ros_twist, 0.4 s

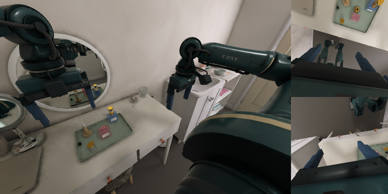R 284 -388 298, 0 0 -100, 0 100 0, 110. L 417 -24 348, 0 0 -100, 0 -100 0, 110. Base. Camera 99 -55 550, 65 -53 -55, -63 -78 0

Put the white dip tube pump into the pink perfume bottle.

right_twist: {linear: {x: 0.000, y: 0.000, z: 0.000}, angular: {x: 0.00, y: 0.00, z: 0.00}}
right_gripper: {position: 0.110}
left_twist: {linear: {x: 0.000, y: 0.000, z: 0.000}, angular: {x: 0.00, y: 0.00, z: 0.00}}
left_gripper: {position: 0.110}
cmd_vel: {linear: {x: 0.084, y: -0.144}, angular: {z: -0.128}}
